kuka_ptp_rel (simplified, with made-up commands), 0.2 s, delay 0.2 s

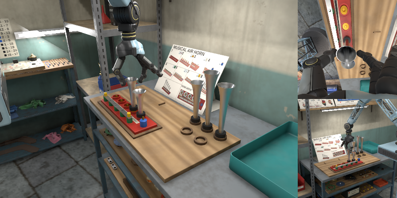R joints -16 38 6 112 -8 31 37, 629 218 201, 0 -1 -100, 99 -16 0, 58, tips 0 -42 176, 30 125 157, 0 39 178, -30 125 157. Torso joints 709. Base. Camera 210 -593 523, 48 77 -42, 84 -54 -4

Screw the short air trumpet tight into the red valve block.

PTP_REL {A1 3.88, A2 0.65, A3 5.15, A4 0.15, A5 -6.36, A6 0.76, A7 -16.86}
GRIP(58.4)
